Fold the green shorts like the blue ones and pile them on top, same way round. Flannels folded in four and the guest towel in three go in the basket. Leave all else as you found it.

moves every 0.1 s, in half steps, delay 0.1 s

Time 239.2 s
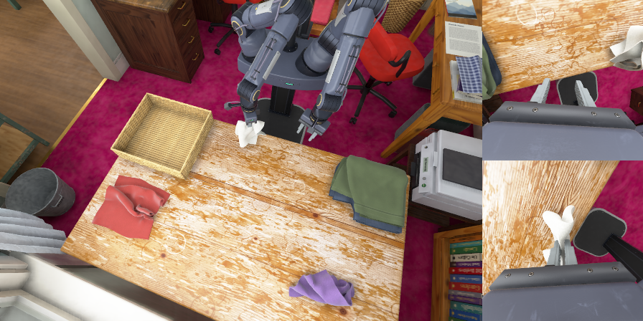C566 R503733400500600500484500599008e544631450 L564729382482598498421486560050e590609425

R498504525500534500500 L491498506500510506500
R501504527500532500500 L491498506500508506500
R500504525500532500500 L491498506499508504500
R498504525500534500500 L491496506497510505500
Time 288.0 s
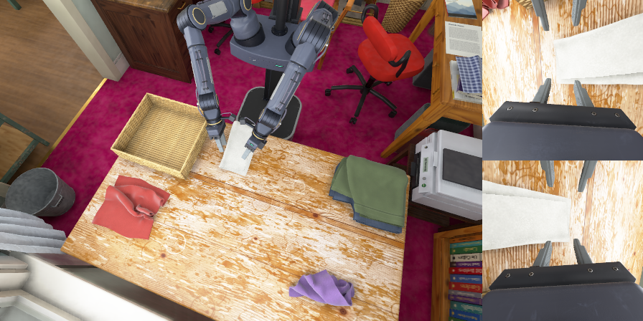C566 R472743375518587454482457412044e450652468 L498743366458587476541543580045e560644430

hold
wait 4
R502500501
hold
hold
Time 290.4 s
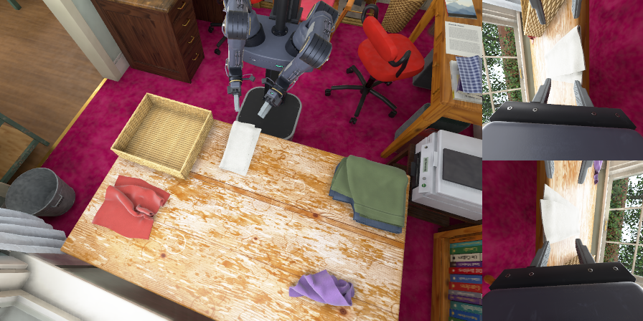C566 R488751433502545411498411455050e494650457 L518751423442545432527589536045e563655425

R505554511490500502500 L494566510491500504500
R496552501494500501500 L484570500495500503500
R491550498496500501500 L477572498496500501500
R494534500 L483548498
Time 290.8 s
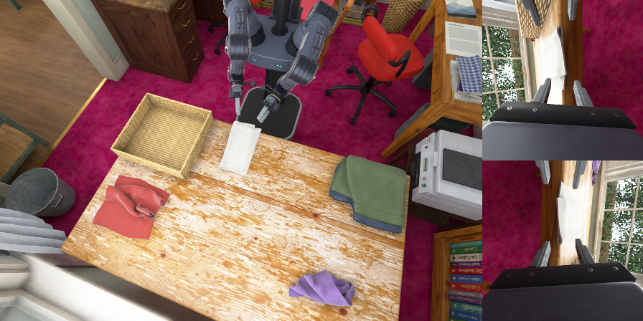C566 R488762435501539408500408461050e495670452 L516765425441538429524592530045e556676424

L492520502498500500500
hold
hold
L492498494500492500500
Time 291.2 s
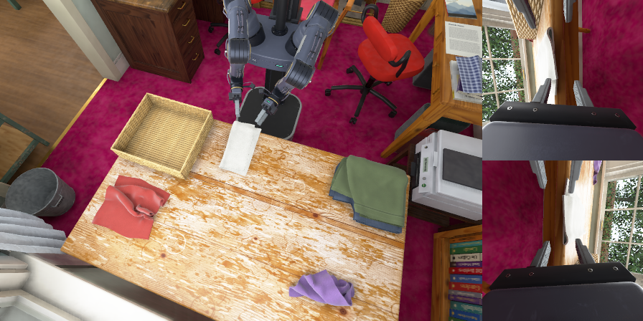C566 R488764435501538408500408462050e494675452 L514769425441537428524593529045e554683425

L484496487500486500497
L483496488500484500500
L484498487500484500500
L485498489500484500500e498500500
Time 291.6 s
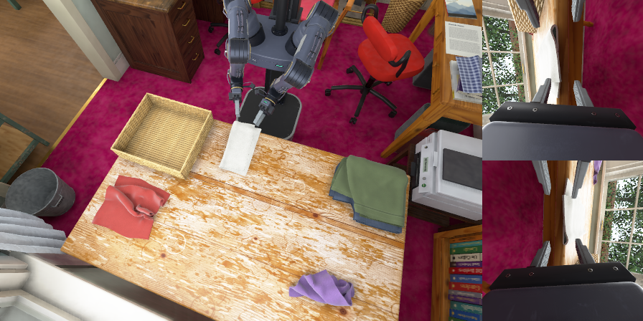C566 R488764435501538408500408462050e494675452 L511768422448537423521593531043e553682425

L487496491500486500495e500498500
L491496490500490500500e500494500
R500502502498500500500 L491498490500494500500e500492500
L491500490500494500500e501490498
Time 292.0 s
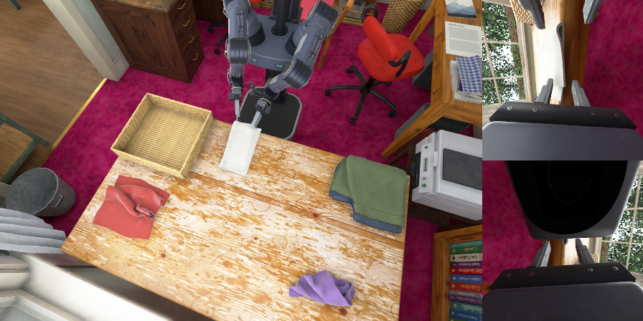C566 R488764435501538408500408462050e494675452 L509767419455538419518593533037e552683425

L494498491500496500494e500492500
L497498497500498500500e500492500
L498496500500498500495e503490497
L500496502
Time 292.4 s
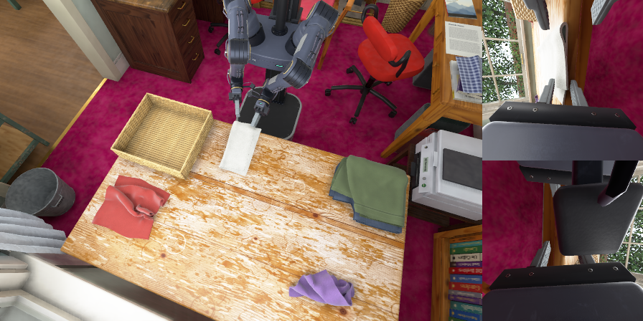C566 R488764435501538407501407462050e494675452 L507767418457538418517593534026e552682425

L502496501500500500496
L502496501
L500496502500500500496
L501496504
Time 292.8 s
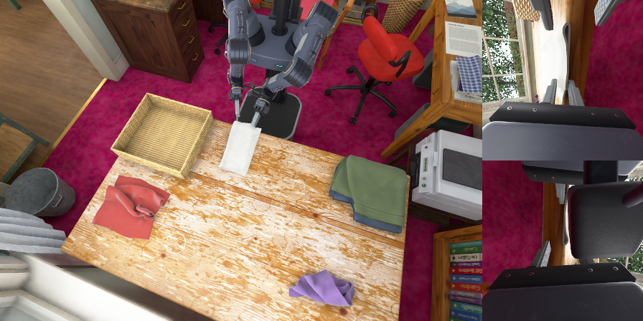C566 R488764435501538407501407462050e494675452 L508766418458538418517593534018e553681425

L501496504
L501498504
hold
hold
L502500501498500500497
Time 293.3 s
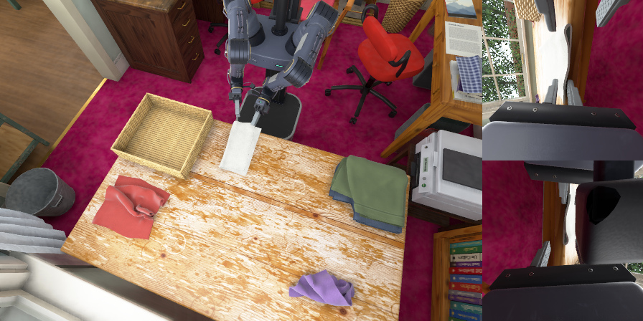C566 R488764435501538407501407462050e494675452 L508765418458538418517593534018e553680425

L502498501
L500496502
L500496502
hold
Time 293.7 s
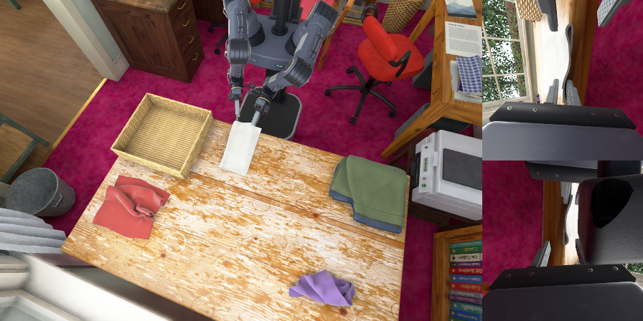C566 R488764435501538407501407462050e494675452 L508764418458537417517593533015e552680425

hold
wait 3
L500504502500502500485
L501508504
hold
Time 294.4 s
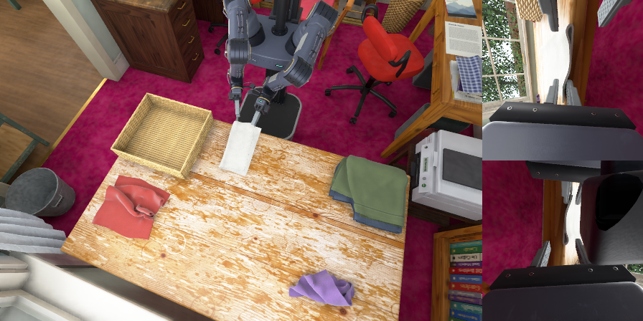C566 R488764435501538407501407462050e494675452 L508764418457537418517593533015e553680425

hold
L500502502
hold
hold
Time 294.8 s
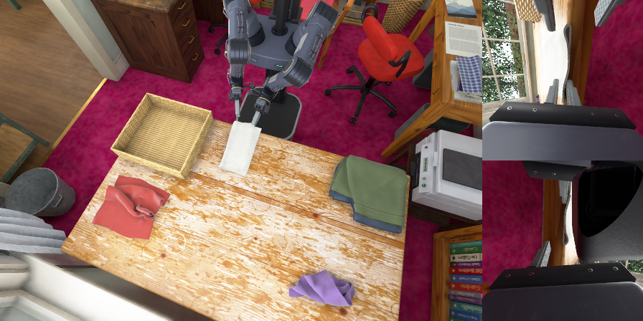C566 R488764435501538407501407462050e494675452 L508765419457537418517593533015e552681425

hold
hold
hold
L504492501500498500500
L506482499500496500500
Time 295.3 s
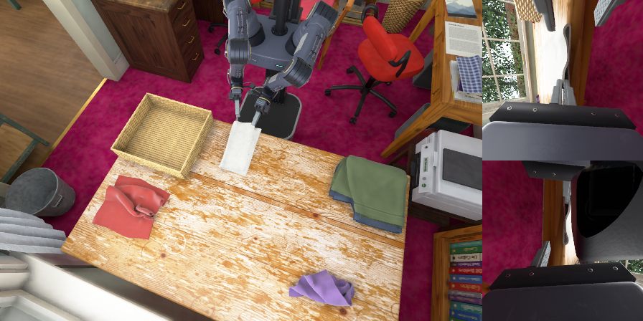C566 R488764435501538407501407462050e494675452 L508765419457537418517593533003e552681425

L508480498500496500500
L509482496498496500500
L511486495500496500500
L511490495500496500500
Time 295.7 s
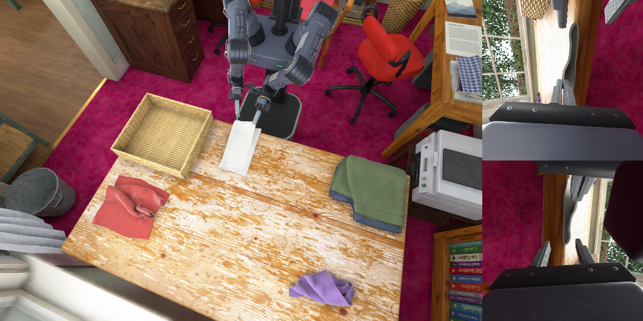C566 R488764435501538407501407462050e494675452 L509761418459537417516593533003e553677425

L511494493500496500500
L513498493500496500500
L515500492500496500500e517498494
L516498490500496500500
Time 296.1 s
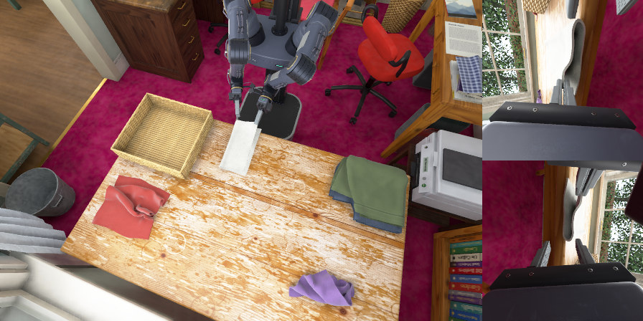C566 R488764435501538407501407462050e494675452 L512759416462538416515593534003e555675424

L514498490500496500500
L513500493498496500500
L511504493498494500500
L509506494
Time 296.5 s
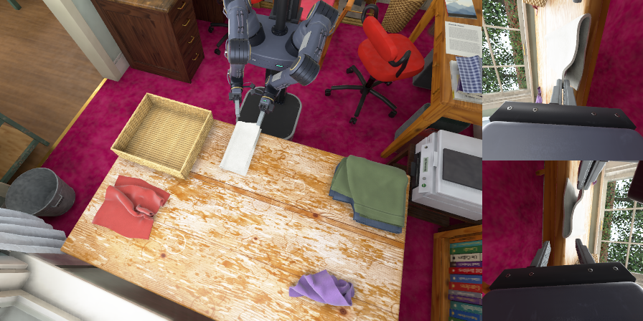C566 R488764435501538407501407462050e494675452 L515759414464537414514593534003e558675423

L507510496500496500500
L507514496
L505520497500496500500
L506520499
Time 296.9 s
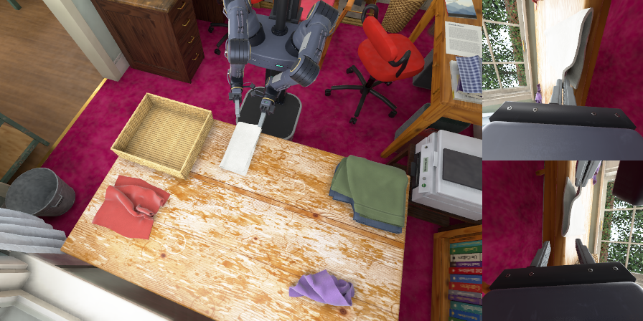C566 R488764435501538407501407462050e494675452 L517760413467537413513593535003e558677423

L504514501
hold
hold
hold
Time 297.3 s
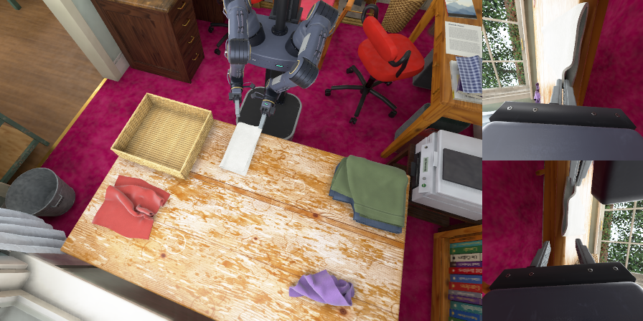C566 R488764435501538407501407462050e494675452 L517763412468537413513593535003e558679423

L500496500500500500513
L500492498
L498494499
hold
L500500500
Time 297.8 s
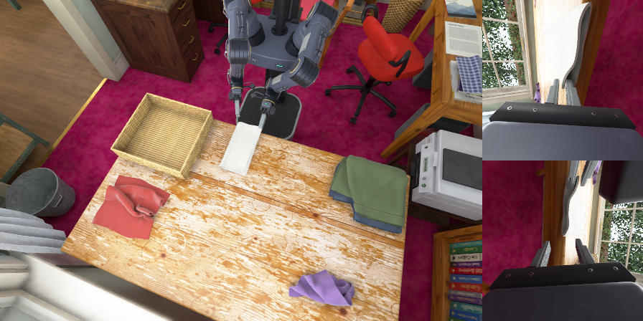C566 R488764435501538407501407462050e494675452 L517762412468537413513593535016e558678423

hold
hold
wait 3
R503502495500502500500 L502500508500500500505
R505504488500504500500 L504498516500502500510
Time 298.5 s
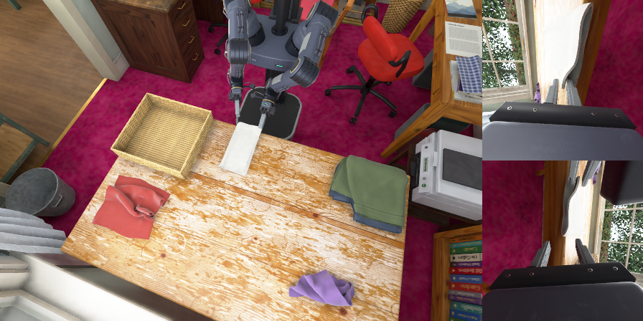C566 R488765435500538407501407462050e494675452 L517762412468537413513593535016e558678423

R508506483500504500500 L504498517500504500500
R509506485500504500497 L504500517500504500511
R507506486500504500497 L502502516500506500500
R507506486500504498500 L502506516500508500504
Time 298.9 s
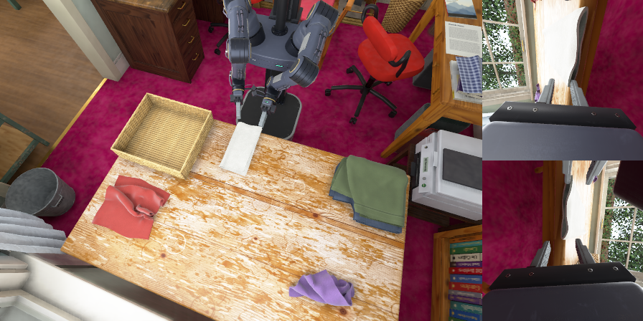C566 R489765432498538407499407462050e495674452 L518761415466538414514593535032e558678423

R509506485500506498500 L501510512500508500500e504506499
R511506485500506500500 L498514507500508500500
R509506485500506502500 L495520503500510500500
R509504485500504500500 L492524502500510500504
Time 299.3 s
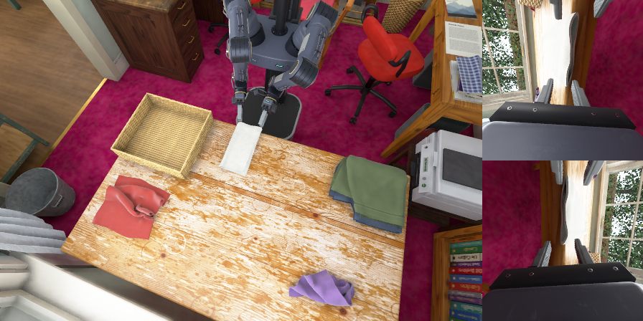C566 R491766428494538408497407462047e496674452 L518763417461538416516593534036e558679423

R504504483500504500500 L492522500500510500500
R502502483500504500500 L490514494500508500500
R501502481500504500500 L489508488500508500500
R499502482500504500497 L487504483500508500500
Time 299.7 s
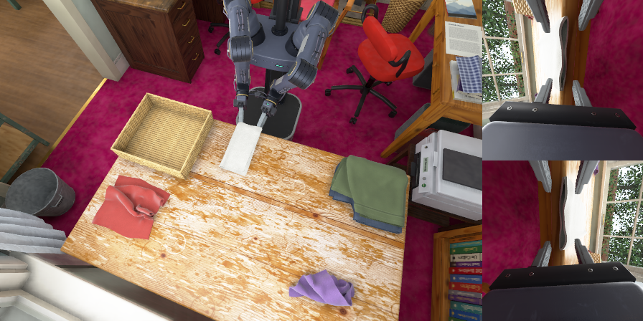C566 R492767424491538408496407462047e496672452 L516767416455538419518593533040e557681424

R499500480500504500497 L489500480
R499500482500504500497 L491498482500502500500
R499500490
L498500499
